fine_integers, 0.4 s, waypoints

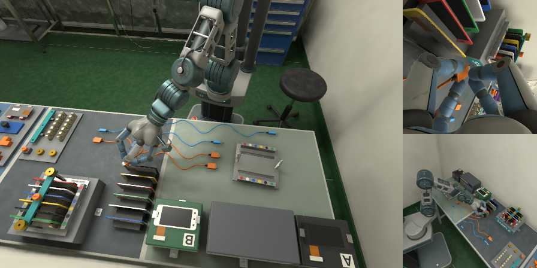R 640 -105 109, 67 -42 -61, 0 -82 57, 15, tips 0 -25 156, 10 0 150, 0 10 150, -24 0 156. Base. Camera 822 217 689, -51 -18 -84, -34 94 0
64019,-10542,10887,23927,2849,9269,1534,0,-2463,15559,979,0,14994,0,971,15012,-2396,0,15598,0,0,0

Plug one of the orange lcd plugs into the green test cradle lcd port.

63291,-1285,11396,23829,6743,10698,34,0,-482,14577,-461,0,14072,0,-468,14090,619,0,13898,7,0,1
